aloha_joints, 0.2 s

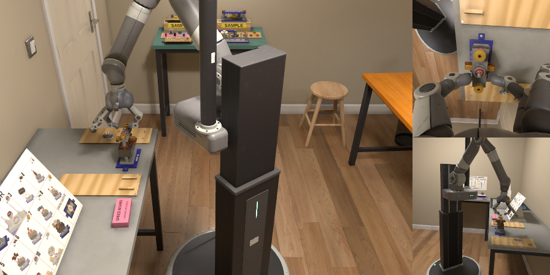R joints -22 29 19 125 -25 35 -9, 385 277 983, -3 0 -100, 59 81 -1, 37, tips 0 -31 158, 30 123 159, 0 29 160, -30 125 157. Torso joints 879. Base. Camera -1010 834 1863, 69 -49 -54, -58 -82 -1
[-0.389, 0.507, 0.340, 2.173, -0.437, 0.609, -0.158, 0.24, 0.000, -0.031, 0.158, 0.030, 0.123, 0.159, 0.000, 0.029, 0.160, -0.030, 0.125, 0.157, 0.879, 0.000, 0.000, 0.000]

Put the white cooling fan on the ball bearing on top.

[-0.383, 0.496, 0.346, 2.174, -0.433, 0.622, -0.168, 0.24, 0.000, -0.031, 0.158, 0.030, 0.126, 0.156, 0.000, 0.029, 0.160, -0.030, 0.124, 0.157, 0.879, 0.000, 0.000, 0.000]
